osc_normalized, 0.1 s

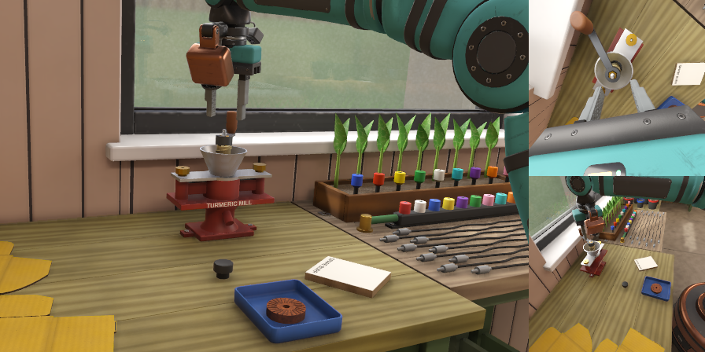R 837 252 239, 7 -4 -100, -62 -79 -1, 48. Camera -184 552 372, 91 -34 -23, -34 -94 7

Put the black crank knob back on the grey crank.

[-0.112, 0.030, -0.075, 0.005, 0.008, 0.030, 0.13]
